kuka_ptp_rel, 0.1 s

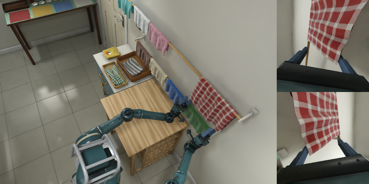R joints 102 14 -118 53 -43 -68 53, 742 -141 448, 65 0 76, -76 3 65, 96. L joints 95 10 -99 46 -56 -61 49, 746 105 466, 64 -1 77, 77 -1 -64, 96. Torso joints 297. Base. Camera 66 -329 1510, 31 50 -81, 87 -49 3

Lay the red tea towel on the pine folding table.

R: PTP_REL {A1 0.19, A2 0.20, A3 0.06, A4 0.38, A5 0.09, A6 0.01, A7 -0.24}
R: GRIP(88.7)
L: PTP_REL {A1 0.01, A2 0.04, A3 0.04, A4 0.18, A5 0.06, A6 0.01, A7 -0.14}
L: GRIP(89.2)
